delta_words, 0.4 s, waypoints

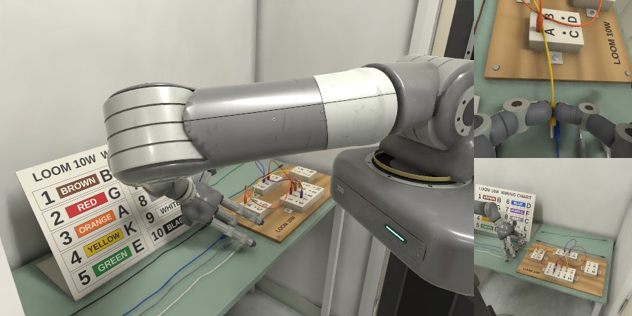R -27 525 802, 53 73 43, 73 -14 -67, 1, tips 0 -14 158, 30 99 175, 0 11 159, -30 108 171. Base. Camera 562, 0 38 92, 100 -1 0

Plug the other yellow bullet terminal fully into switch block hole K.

R up 17 tipaway 0 close 1t500503498i500495502m500494497r500501500 B500500500
